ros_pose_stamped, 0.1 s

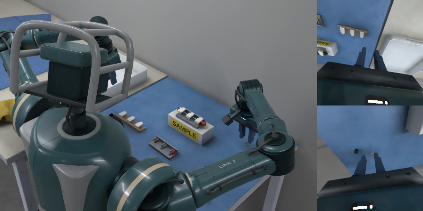R 577 -134 48, 18 1 -98, 0 100 1, 24. L 369 320 158, 18 0 -98, 1 100 0, 24. Base. Camera -354 -643 903, 57 57 -58, 71 -70 2
right_pose: {position: {x: 0.5770, y: -0.1337, z: 0.0483}, orientation: {x: 0.001, y: 0.996, z: 0.005, w: 0.091}}
right_gripper: {position: 0.0240}
left_pose: {position: {x: 0.3688, y: 0.3201, z: 0.1579}, orientation: {x: 0.004, y: 0.996, z: 0.000, w: 0.091}}
left_gripper: {position: 0.0237}
base: {forward: 0.0000, left: 0.0000, turn_left: 0.000}

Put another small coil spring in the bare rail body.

right_pose: {position: {x: 0.5779, y: -0.1325, z: 0.0461}, orientation: {x: 0.001, y: 0.996, z: 0.005, w: 0.091}}
left_pose: {position: {x: 0.3691, y: 0.3198, z: 0.1580}, orientation: {x: 0.004, y: 0.996, z: 0.000, w: 0.091}}
